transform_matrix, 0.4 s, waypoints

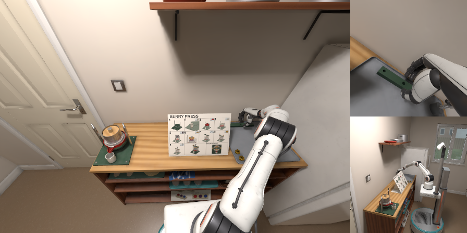R 719 -493 64, 13 -1 -99, 99 -4 13, 42, tips 21 35 177, 33 99 178, 9 98 178, -14 57 94, -30 56 84. Base. Camera 26 146 775, 75 -7 -65, -9 -100 0
matrix: 0.037 0.990 0.134 0.719 0.999 -0.035 -0.012 -0.493 -0.007 0.134 -0.991 0.064; gripper: 0.042; thumb: 0.021 0.035 0.177; index: 0.033 0.099 0.178; middle: 0.009 0.098 0.178; ring: -0.014 0.057 0.094; little: -0.030 0.056 0.084
base: 0.000 0.000 0.000

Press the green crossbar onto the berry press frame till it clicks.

matrix: 0.036 0.991 0.126 0.723 0.999 -0.034 -0.013 -0.492 -0.008 0.127 -0.992 0.064; thumb: 0.022 0.035 0.177; index: 0.034 0.099 0.178; middle: 0.009 0.099 0.178; little: -0.030 0.055 0.084
